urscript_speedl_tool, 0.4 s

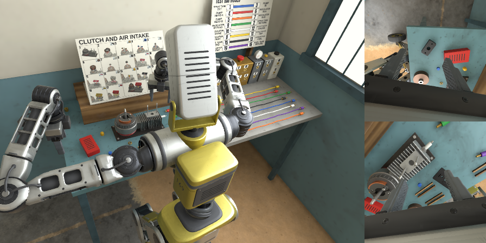R -25 753 941, 0 100 1, 100 0 -3, 69. L -356 720 608, 1 100 0, -25 0 97, 69. Base. Camera 1696, 7 68 73, 99 -10 0

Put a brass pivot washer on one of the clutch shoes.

speedl(in_tool([0.099, 0.245, -0.016, 0.00, 0.00, 0.00]), a=5) # right
rq_move(95) # right
speedl(in_tool([0.000, 0.000, 0.000, 0.00, 0.00, 0.00]), a=5) # left
rq_move(95) # left
set_base([0.000, 0.000, 0.000])
